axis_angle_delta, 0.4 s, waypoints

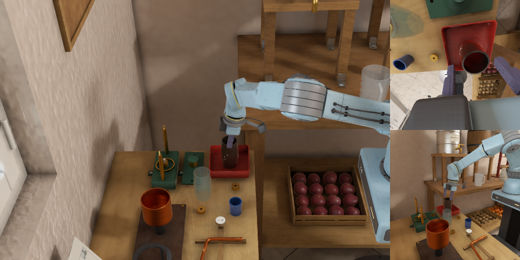R 595 -114 129, 16 2 -99, 12 -99 0, 67. Camera 544 1181 1224, 10 -78 -62, -100 -7 -6

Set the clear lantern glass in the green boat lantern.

position: 0.9 7.5 1.6; rotation: 0.01 -0.03 -1.00 3.2
